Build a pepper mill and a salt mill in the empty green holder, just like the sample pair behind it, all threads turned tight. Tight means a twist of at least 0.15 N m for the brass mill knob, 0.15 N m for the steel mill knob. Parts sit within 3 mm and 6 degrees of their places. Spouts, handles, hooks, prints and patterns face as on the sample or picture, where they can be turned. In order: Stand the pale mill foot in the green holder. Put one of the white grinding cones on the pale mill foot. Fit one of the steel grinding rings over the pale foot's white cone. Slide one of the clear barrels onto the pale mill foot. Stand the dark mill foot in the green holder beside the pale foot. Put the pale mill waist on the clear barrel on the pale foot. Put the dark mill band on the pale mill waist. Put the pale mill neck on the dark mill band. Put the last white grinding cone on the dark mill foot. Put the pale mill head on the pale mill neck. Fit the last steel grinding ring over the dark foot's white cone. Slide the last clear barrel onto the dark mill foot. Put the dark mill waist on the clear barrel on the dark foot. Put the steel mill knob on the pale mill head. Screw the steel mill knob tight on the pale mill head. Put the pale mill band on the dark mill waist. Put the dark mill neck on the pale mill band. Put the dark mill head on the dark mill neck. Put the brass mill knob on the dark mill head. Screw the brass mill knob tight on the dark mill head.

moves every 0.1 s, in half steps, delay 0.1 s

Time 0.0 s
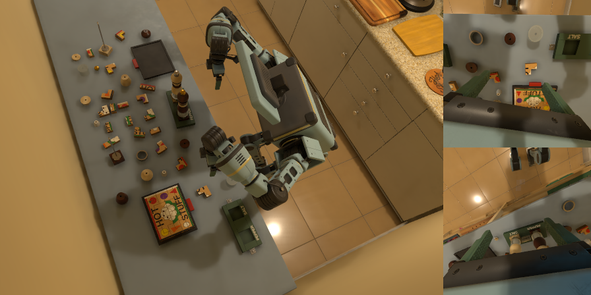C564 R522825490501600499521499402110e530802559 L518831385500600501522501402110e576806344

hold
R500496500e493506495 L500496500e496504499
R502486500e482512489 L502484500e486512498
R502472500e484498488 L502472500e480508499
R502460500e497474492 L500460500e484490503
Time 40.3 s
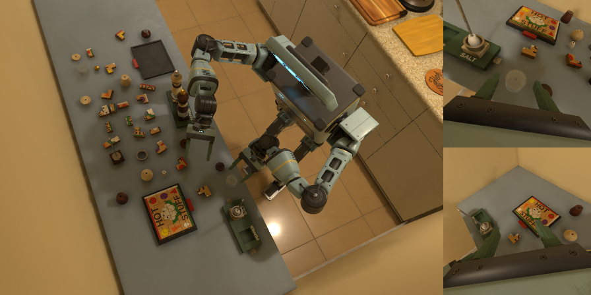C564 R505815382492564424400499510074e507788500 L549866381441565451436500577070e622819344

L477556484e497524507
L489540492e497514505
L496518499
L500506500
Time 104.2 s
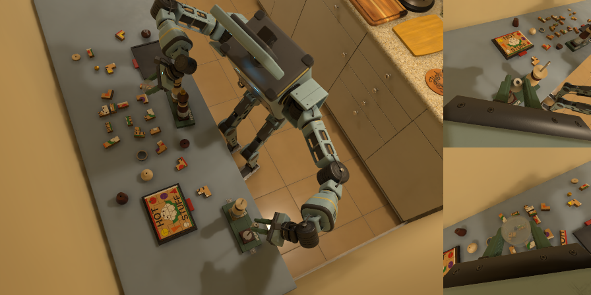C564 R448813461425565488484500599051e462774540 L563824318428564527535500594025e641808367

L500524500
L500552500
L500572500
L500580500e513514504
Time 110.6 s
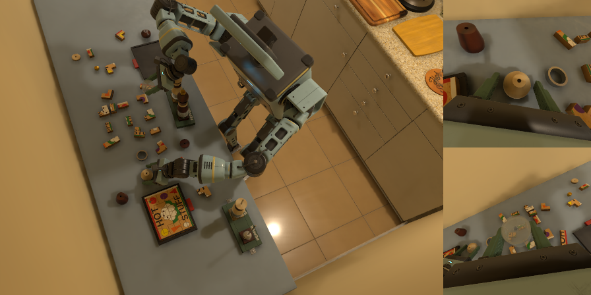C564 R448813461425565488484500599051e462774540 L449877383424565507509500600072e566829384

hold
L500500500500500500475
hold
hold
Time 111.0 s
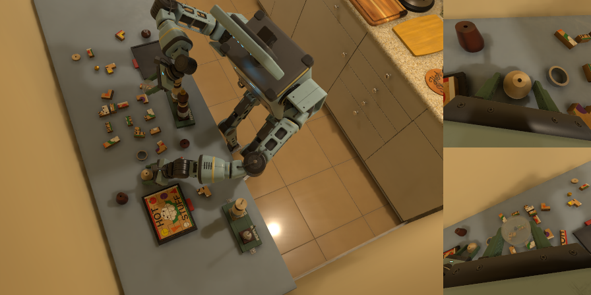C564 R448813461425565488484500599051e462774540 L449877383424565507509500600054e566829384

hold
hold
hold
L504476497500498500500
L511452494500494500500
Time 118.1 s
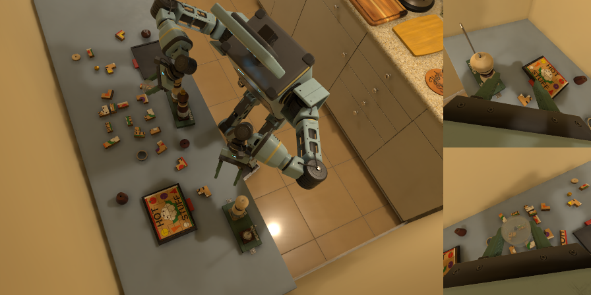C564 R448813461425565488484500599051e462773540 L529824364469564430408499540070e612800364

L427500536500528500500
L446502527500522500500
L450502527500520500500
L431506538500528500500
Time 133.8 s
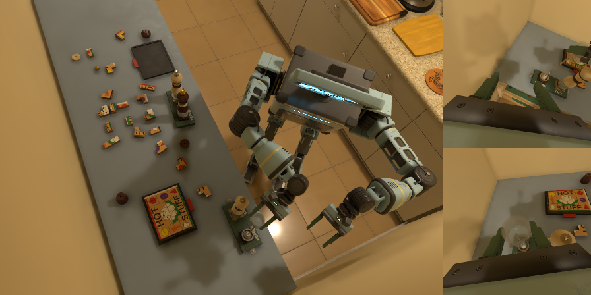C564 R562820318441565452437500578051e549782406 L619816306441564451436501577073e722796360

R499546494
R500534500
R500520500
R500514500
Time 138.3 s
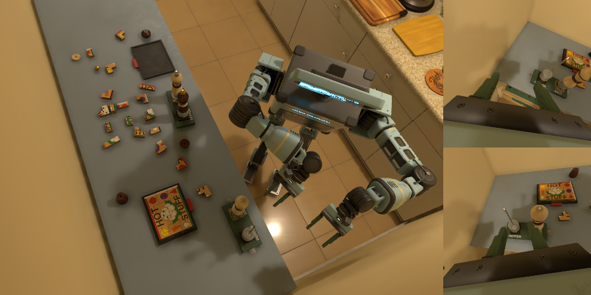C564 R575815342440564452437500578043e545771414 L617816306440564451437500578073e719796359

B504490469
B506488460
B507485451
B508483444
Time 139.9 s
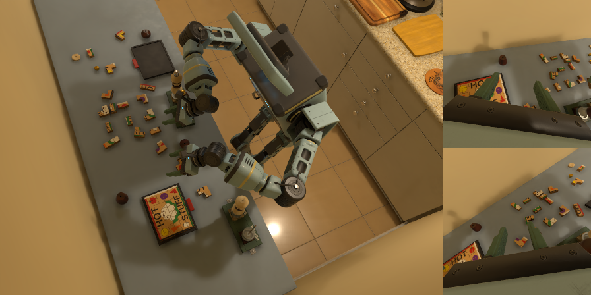C564 R464815436424564507510500600043e494771511 L470816381423564507510500600073e576796348

B508481439
B507483445
B507485452
B506488460
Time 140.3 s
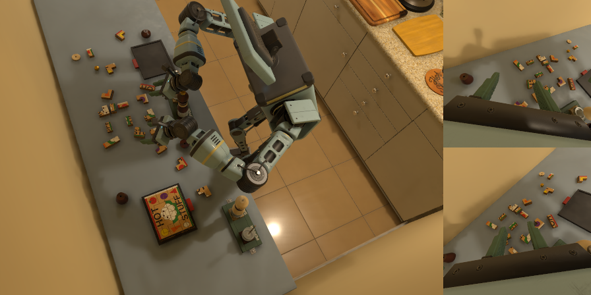C564 R452815469426564521528500596043e494771535 L447816413426564521527501596073e547796361

B504491469
B503493478
B502496487
hold
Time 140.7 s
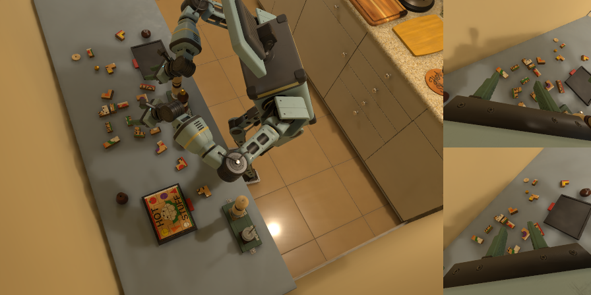C564 R448815485428564527536500593043e496771545 L439816430428564527536501593073e536796368

hold
hold
hold
hold
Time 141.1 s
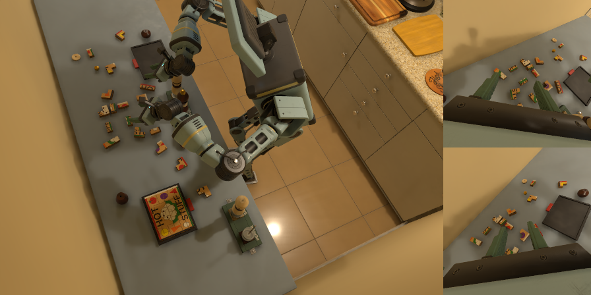C564 R448815485428564528536500593043e496771545 L439815430428564527536500593073e536796367

hold
hold
R505512517497500494500 L498506490500494500500
R508528537495500485500 L496514478500488500500
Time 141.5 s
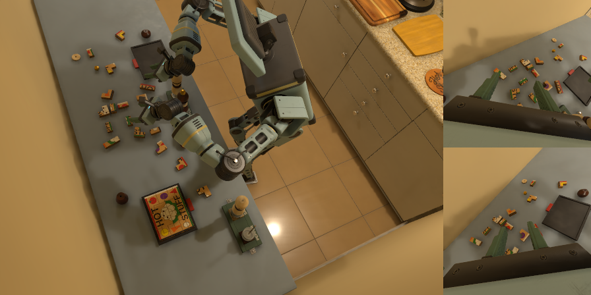C564 R448815485429565527536500593043e495771547 L439816430428564527536500593073e536796367

R510546563492500475500 L491528459500478500500
R515558579489500469500 L488540439500468500500
R522566586486500464500 L485550423500458500500
R528572587486500462500 L486554413500452500500
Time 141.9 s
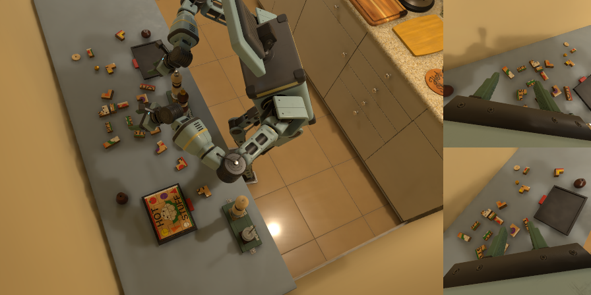C564 R451826500443579522536500593043e493778566 L437823419424564512517500599073e538799365

R538578581485500460500 L487556409500452500500e503516495
R548582571485498458500 L487558409500452500500
R560586555485498458500e515550577 L487558409500450500500
R569586539485500458500e514546562 L487560409500450500500
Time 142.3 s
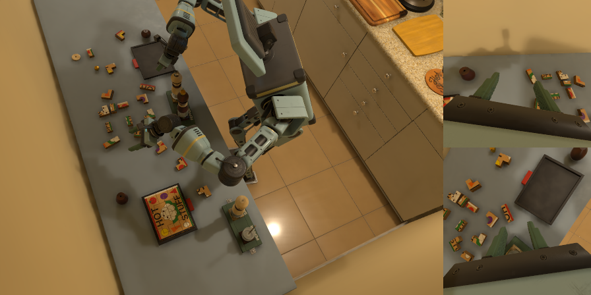C564 R461843516469594512535500594043e495789586 L434835399425564484480500598073e538804365

R572580519486500462500 L487556411500452500500
R572572504489500467500 L491558408500452500500
R557552499492500475500 L491558410500452500500e479518520
R536532498493500485500 L492558412500452500500
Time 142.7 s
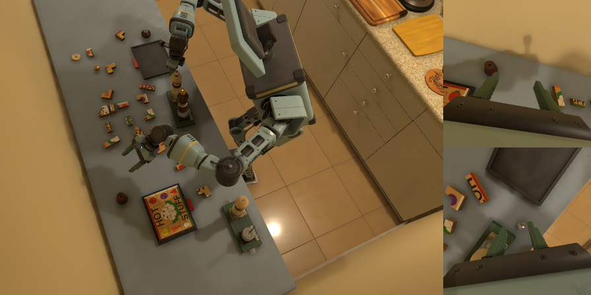C564 R476860520495600502535500594043e497798593 L432848379436564458446500584073e534809368

R516516499497500492500 L493550422500456500500
L495548434500462498500
L496532454500472500500
R500498498 L498518474500484500500
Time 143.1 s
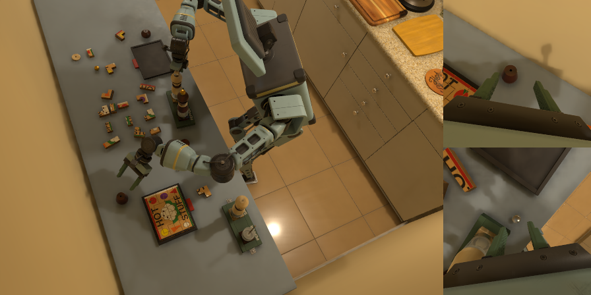C564 R479863520500600500535500594043e497800594 L430859363452565441422500563073e529814373

L500508486500492500500
L500504490500494500500
hold
hold
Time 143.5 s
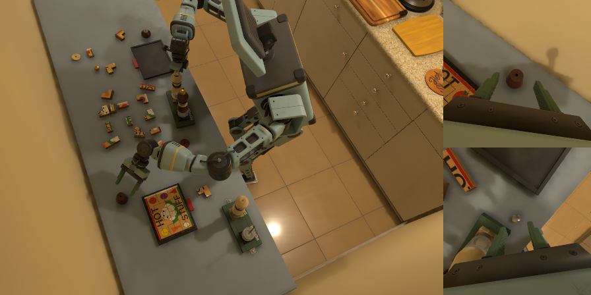C564 R479863520500600500535500594043e497799594 L430861360456565438418500558073e528815375

hold
hold
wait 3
R500520500 L492520491
R498540502 L485540480
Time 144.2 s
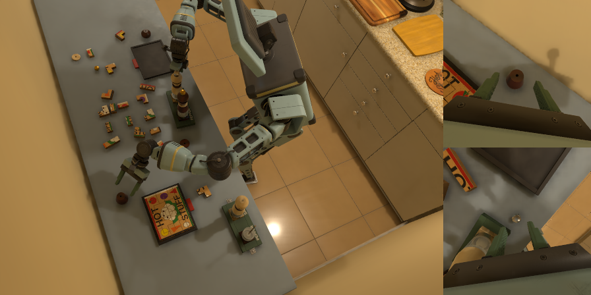C564 R479863520500600500535500594043e497800593 L430861360456564438418500558073e527815375

R496558503 L477560473
R496562501 L475564472
R498554500 L483556481
R500536500 L492540489
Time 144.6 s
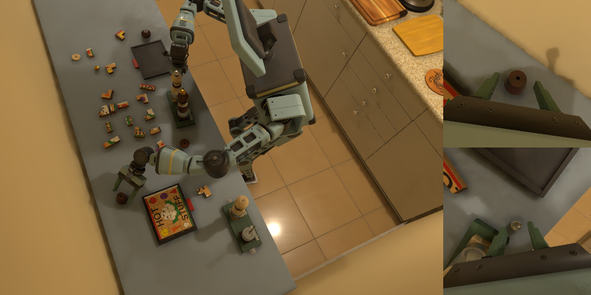C564 R479875520500600500535500594043e496807593 L425874354456565438418500558073e524822381

R500518500 L497520494498500502500
hold
hold
R500500500500500500469 L500500500500500500476
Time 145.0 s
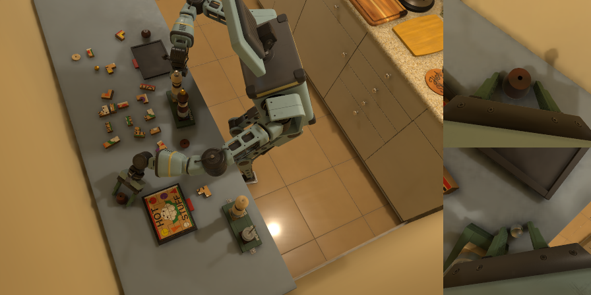C564 R479879520500600500535500594043e496808593 L425878353456564437418500558073e523824382

hold
hold
hold
hold
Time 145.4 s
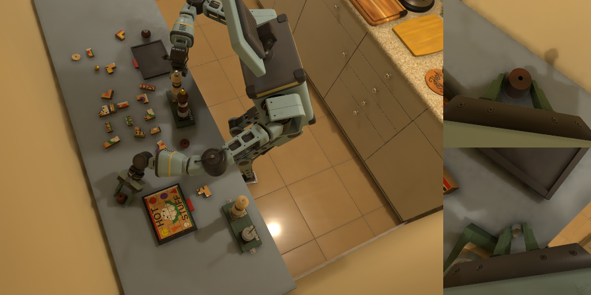C564 R479879520500600500535500594024e496808593 L425878353456564437418500558052e523824382

hold
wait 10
R500478502500496500500 L501478504500502500500
R500456502500488500500 L502456512500504500500
R500450502500472500500e503470504 L504450536500512500500
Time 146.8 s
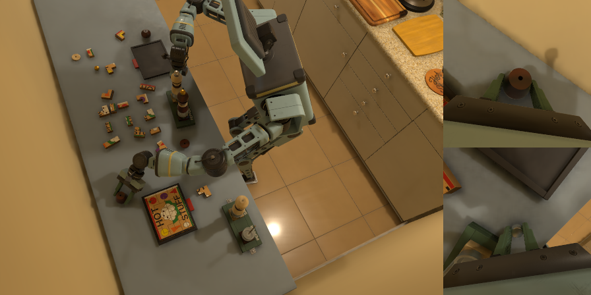C564 R479874520500600500531500595024e497806593 L425873354455564438419500559052e524821380

R499456504500454500500e503472504 L506456562500522500500e519470468
R497456505500438500500e505478503 L506456588500532500500
R495454505500428500500e505480503 L508448608502538500500
R495458509502426500500e505484505 L511452618502540498500
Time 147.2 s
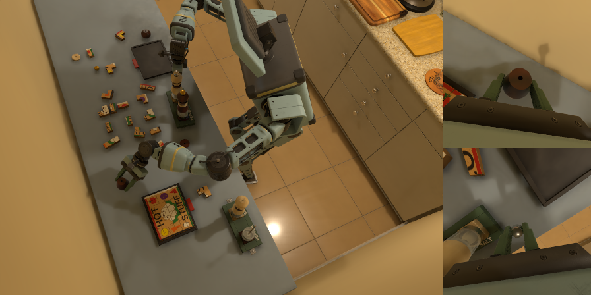C564 R478864521500600500487500599024e498800595 L426863373442564450434500575052e529815374

R493456507502424500500e505482505 L511450618500540500500
R491456506502424498500e505480505 L510448620500540500500
R489460506500424498500 L512450620500540500500
R487460504500424500500 L510446620500542500500
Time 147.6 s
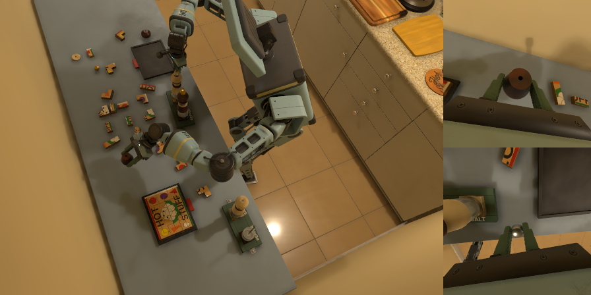C564 R476855523500600500436500577024e499797596 L428851399430564469460500591052e530810372

R487464504502424500500 L512450620500542500500
R484462503502424500500 L512450620502540500500e485472517
R482462503500424500500 L514450619502540500500e485470519
R482462503500424500500 L514448619500540498500e480472526
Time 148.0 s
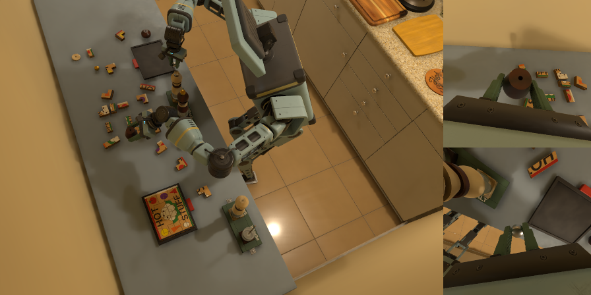C564 R473847523500600500404500529024e499795595 L431841425424564492489500599052e527804375

R480464503500424500500 L516448619500540500500e480472528
R478468502502424500500 L515452617500540500500
R476464500502424500500 L515446617500542500500
R476468502502424498500 L518452619500542500500
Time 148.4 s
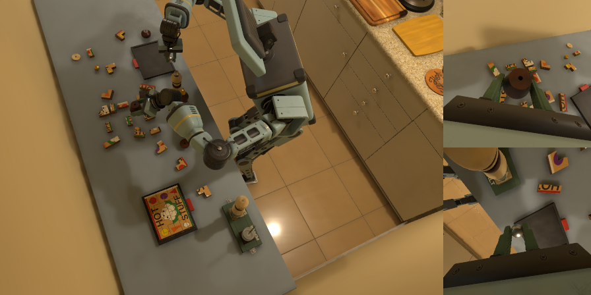C564 R468839524500600500404500472024e498793593 L434829451425564515520500598052e522799382

R474466502500424500500 L518450619500540500500
R472466501500424500500e494488489 L517450617500538500500e474474551
R472468501500426500500e495486485 L516452607502536500500e478472550
R471468499500424500500e493490481 L513464581502530500500
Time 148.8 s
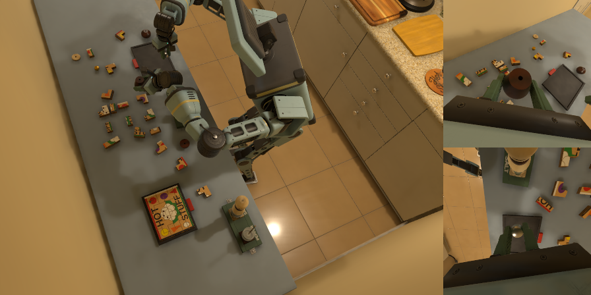C564 R462832524500600500434500425024e497791591 L438819476433565537548500588052e517794393

R469470499502424500500e492490479 L509474555500520500500
R467472499502424500500 L505488532500510500500
R467468499500422500500 L503492518500506500500
R468470501500424500500e497480480 L502494512500504500500
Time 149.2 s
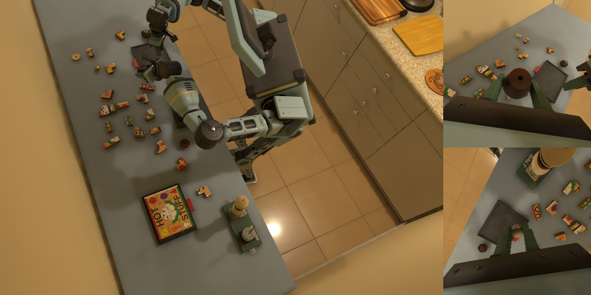C564 R455825524500600500486500401024e495789586 L439815485437565543557500582052e515792398

R467470499502424502500e498470476 L502494510500504500500
R467470499502424502500e496478474 L501498506
R469472499500426500500e494486475
R471472499500434500500e496490478 L500498500
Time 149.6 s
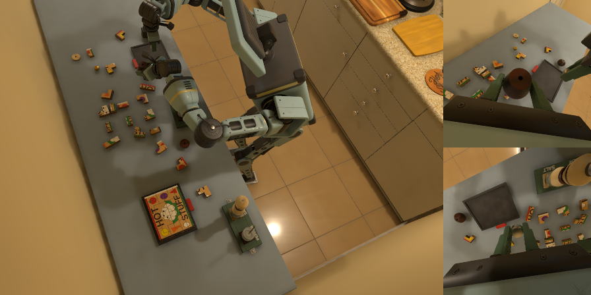C564 R448818524500600500542500409024e495784581 L439814487438564545558500581052e515792399

R476480500502446500500
R484484501500462500500
R492490499500480500500
R498498500500492500500
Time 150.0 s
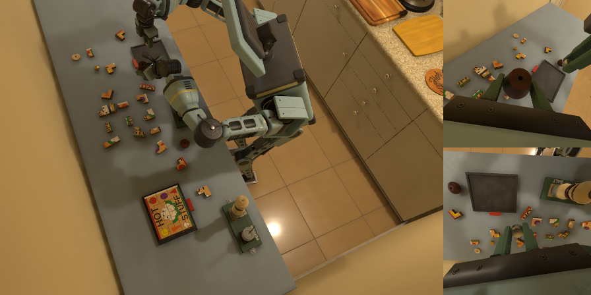C564 R444815524500600500566500425024e494784577 L439814486438565545558500581052e514792399

R500500500
hold
hold
B500500502
B500500507
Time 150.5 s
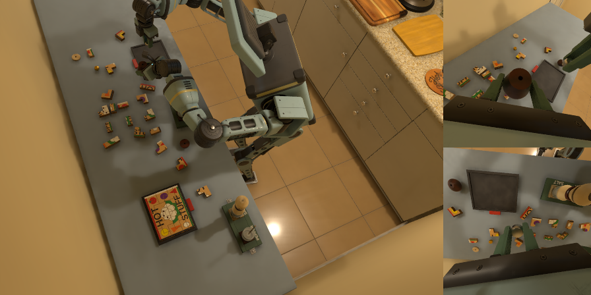C564 R444815524500600500567500426024e493784577 L439814486438565545558500581052e515792399

B500501515
B501502523
B501502530
B501502538
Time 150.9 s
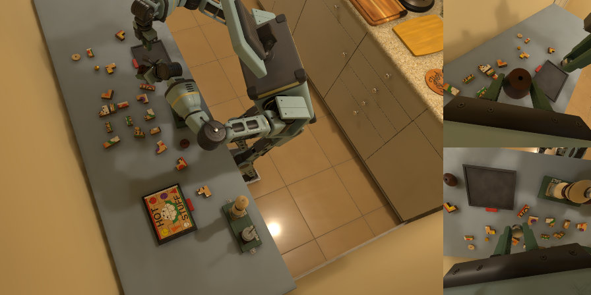C564 R442815515500600500571500429024e488784570 L440814478436565541554500584052e521792393

B501502544
B501503551
B502504557
B502504562
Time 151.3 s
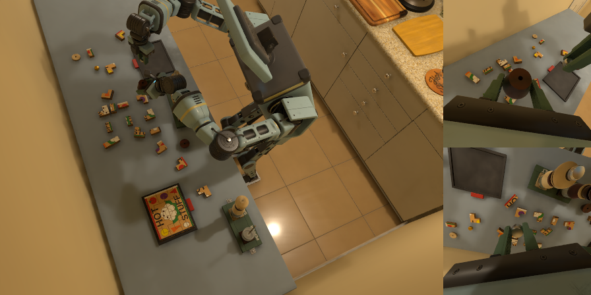C564 R441815492500600500580500440024e478784551 L444814455430565531541500591052e537792381

B502504567
R500500500 B501504572
B501504575
B502505578
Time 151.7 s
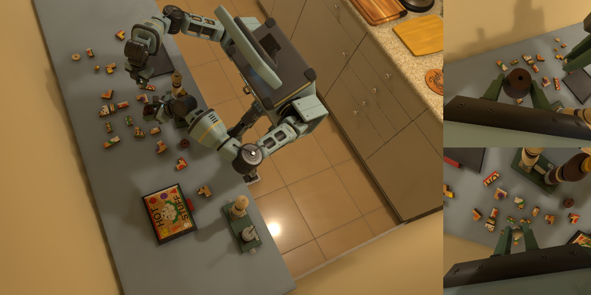C564 R444815458500600500591500458024e468784522 L455814422425565516521500598052e562792370

B502505581
B502505582
B502505582
B502505583
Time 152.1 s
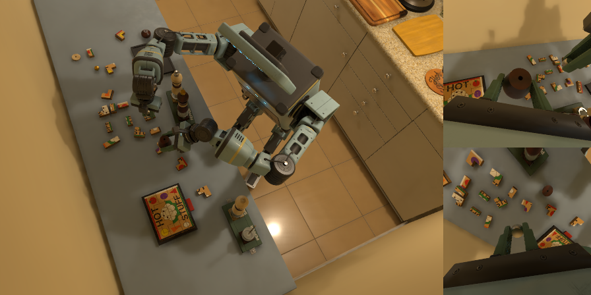C564 R457815419500600500598500482024e464784487 L476814387424565498497500600052e594792363

B502504582
B502504580
B502505578
B502505575
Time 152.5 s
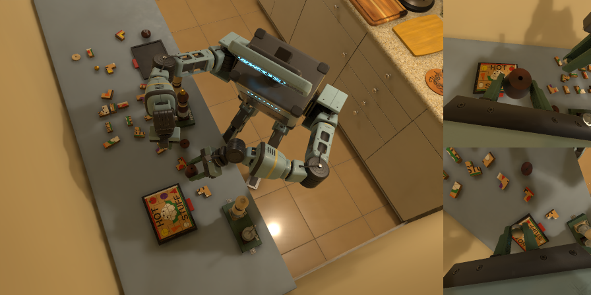C564 R479815385500600500600500507024e470784453 L506814359427564479472500596052e625792364

B502504571
B501504567
B501504561
B502503556
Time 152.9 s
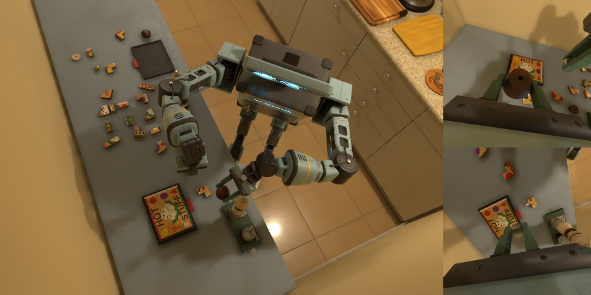C564 R505815361500600500596500528024e480784427 L537814341433565464452500588052e651792371

B502503551
B501503544
B501502537
B501501529
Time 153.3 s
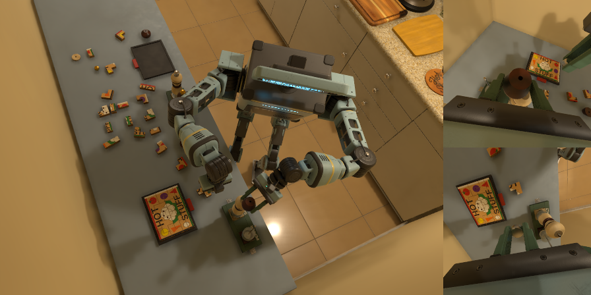C564 R525815348500600500591500542024e490784410 L560814332439565454440500580052e667792379

B500501521
B500501514
B500501507
hold
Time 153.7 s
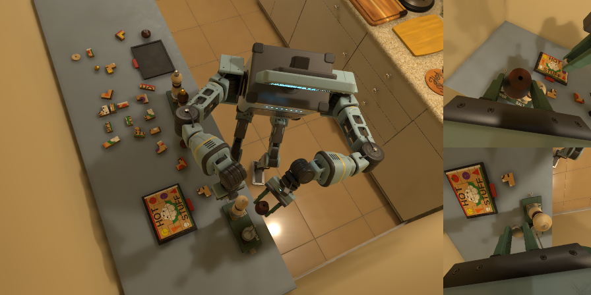C564 R534815344500600500588500547024e494784405 L569814330442565451435500576052e672792382

hold
hold
hold
hold
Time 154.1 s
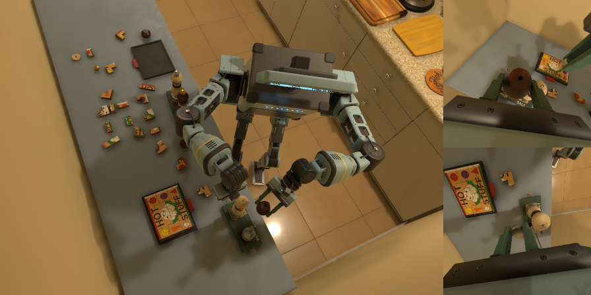C564 R534815344500600500588500547024e494784405 L569814330442565451435500576052e672792382

hold
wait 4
L493504481
L483510460
L475514445
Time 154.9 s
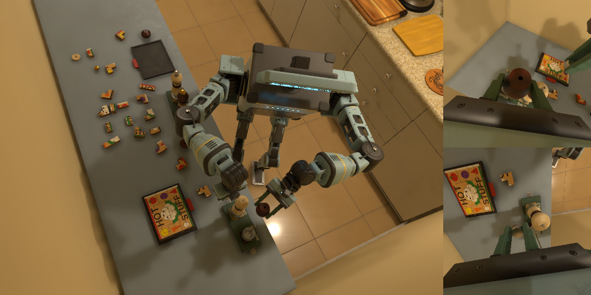C564 R534815344500600500588500547024e494784405 L567815326442565451435500576052e669793381

L474516441
L481516457
L488516474498500502500
L496514488
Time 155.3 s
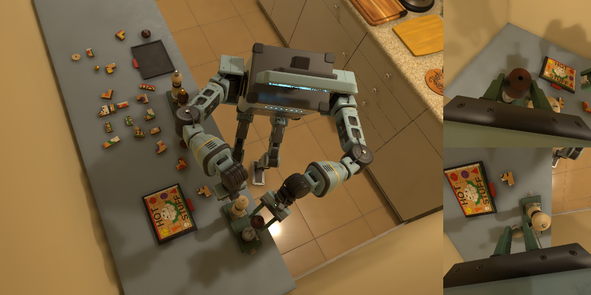C564 R534815344500600500588500547024e494784405 L563819316441564451435499576052e661796380

L499514496
L500514500
L500516500
L500516500
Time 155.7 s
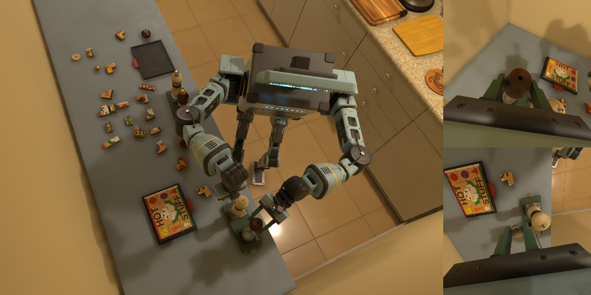C564 R534815344500600500588500547024e494784405 L563822316441564451435500576052e661798380

L500516500
L502510500
hold
hold
